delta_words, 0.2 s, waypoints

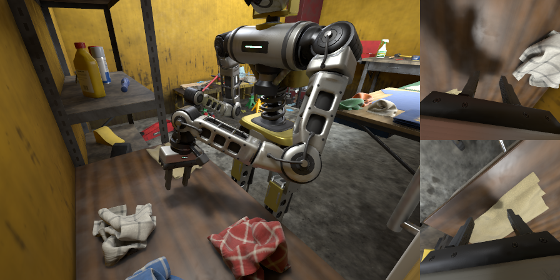R -111 404 728, -22 97 -12, 17 -8 -98, 73. L -108 392 473, -21 98 -3, -84 -20 -50, 44. Base. Camera 1269, -1 46 89, 100 2 0

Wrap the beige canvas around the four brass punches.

R left 6 up 4 away 6 tipnear 2 cw 8 close 3 L right 0 B500500500
